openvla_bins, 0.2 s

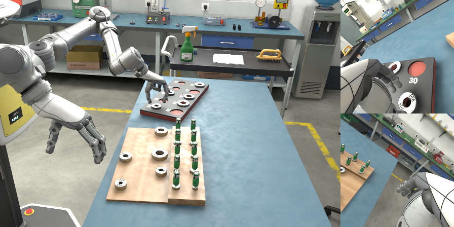R -222 86 762, -4 89 46, 99 10 -12, 104, tips 9 -10 133, 25 112 135, 7 113 135, -11 113 131. L -60 -62 1489, 0 89 46, -95 14 -29, 47, tips 13 -18 134, 26 -82 136, 7 -81 136, -11 -47 61. Base. Camera 694, 3 -89 -46

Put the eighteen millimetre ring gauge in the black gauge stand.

128 128 128 128 128 128 255 128 128 128 128 128 128 128 128 128 128 128 128 138 110 147 129 123 125 158 127 132 128 128 124 128 128 123 128 128 130 132 128 128 128
